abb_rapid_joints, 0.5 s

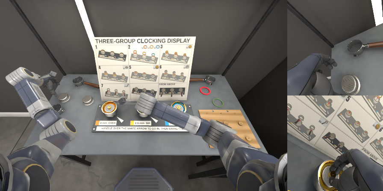R joints 16 42 -79 95 7 -90 71, 472 -1 65, -1 1 -100, 100 -9 -1, 10, tips 13 33 124, 24 58 125, 5 57 125, -10 42 57, -22 41 52. L joints 31 47 14 58 4 -70 -24, 583 535 91, 0 0 -100, -94 -34 0, 75, tips 15 -2 124, 24 -92 125, 6 -92 125, -10 -40 66, -21 -40 59. Torso joints 663. Base. Head 0 53. Camera 108 1 658, 60 0 -80, 0 -100 0
T_ROB_R: MoveAbsJ [16.4,41.8,-78.8,95.4,6.8,-89.5,70.7], vmax, fine, tool0;
T_ROB_R: g_MoveTo 9.9;
T_ROB_R: Set_thumb [13.3,32.7,124.0];
T_ROB_R: Set_index [24.0,57.9,125.4];
T_ROB_R: Set_middle [5.3,57.4,125.3];
T_ROB_R: Set_ring [-10.3,41.6,56.9];
T_ROB_R: Set_little [-21.5,40.9,51.5];
T_ROB_L: MoveAbsJ [31.0,47.3,13.7,57.6,4.5,-69.7,-23.9], vmax, fine, tool0;
T_ROB_L: g_MoveTo 75.1;
T_ROB_L: Set_thumb [15.1,-1.8,124.4];
T_ROB_L: Set_index [23.9,-91.9,125.3];
T_ROB_L: Set_middle [6.1,-92.0,125.4];
T_ROB_L: Set_ring [-9.8,-39.8,66.1];
T_ROB_L: Set_little [-21.0,-39.5,59.5];
Set_torso [663.4];
Set_base [0.0,0.0,0.0];
Set_head [0.0,53.0];

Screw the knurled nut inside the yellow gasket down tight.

T_ROB_R: MoveAbsJ [-8.5,45.0,-59.9,76.1,3.0,-115.1,107.5], vmax, fine, tool0;
T_ROB_R: g_MoveTo 0.0;
T_ROB_R: Set_thumb [20.0,50.6,117.9];
T_ROB_R: Set_index [21.8,48.4,121.9];
T_ROB_R: Set_middle [5.3,50.0,121.5];
T_ROB_R: Set_ring [-10.0,43.3,55.2];
T_ROB_R: Set_little [-21.4,41.6,50.7];
T_ROB_L: MoveAbsJ [30.9,47.3,13.7,57.7,4.5,-69.8,-23.8], vmax, fine, tool0;
T_ROB_L: g_MoveTo 74.8;
T_ROB_L: Set_thumb [15.3,-2.1,124.3];
T_ROB_L: Set_index [23.9,-92.1,125.3];
T_ROB_L: Set_middle [6.1,-92.2,125.4];
T_ROB_L: Set_little [-20.7,-39.5,59.6];
Set_base [-0.1,0.1,0.0];
